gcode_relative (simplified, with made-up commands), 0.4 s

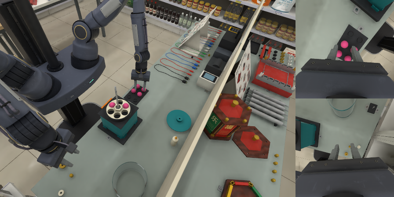R 466 -300 252, 19 7 -98, 35 -94 0, 37. L 395 245 80, 9 -19 -98, -89 -46 0, 44. Base. Camera 760 -321 865, -28 53 -80, 84 54 7

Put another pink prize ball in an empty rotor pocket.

T1 G91 G1 X-0.3 Y0.2 Z0.4
T2 G91 G1 X-0.1 Y1.1 Z-23.1 A0.0 B0.0 C0.5 S44.2
